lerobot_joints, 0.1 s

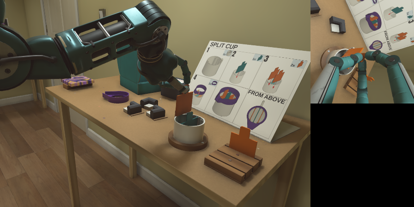R joints -8 1 108 36 -85 38, 520 145 171, 78 22 -58, 53 -72 44, 6, tips 0 -8 152, 14 8 152, -8 5 153. Torso joints 812. Base. Camera 210 -398 341, 36 87 -34, 93 -38 2
{"j1.pos": -8.3, "j2.pos": 1.0, "j3.pos": 107.6, "j4.pos": 36.2, "j5.pos": -84.7, "j6.pos": 37.6, "grip.pos": 4, "thumb_x.pos": 0.0, "thumb_y.pos": -8.3, "thumb_z.pos": 152.4, "index_x.pos": 13.7, "index_y.pos": 7.9, "index_z.pos": 152.0, "middle_x.pos": -8.4, "middle_y.pos": 4.8, "middle_z.pos": 153.4, "t1.pos": 812.3, "forward.pos": 0.0, "left.pos": 0.0, "turn_left.pos": 0.0}

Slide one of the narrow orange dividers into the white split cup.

{"j1.pos": -8.4, "j2.pos": 1.0, "j3.pos": 106.6, "j4.pos": 35.0, "j5.pos": -84.3, "j6.pos": 36.0, "grip.pos": 0, "thumb_x.pos": 0.0, "thumb_y.pos": -4.1, "thumb_z.pos": 150.2, "index_x.pos": 13.7, "index_y.pos": 7.7, "index_z.pos": 152.0, "middle_x.pos": -3.0, "middle_y.pos": 2.2, "middle_z.pos": 150.8, "t1.pos": 812.3, "forward.pos": 0.0, "left.pos": 0.0, "turn_left.pos": 0.0}
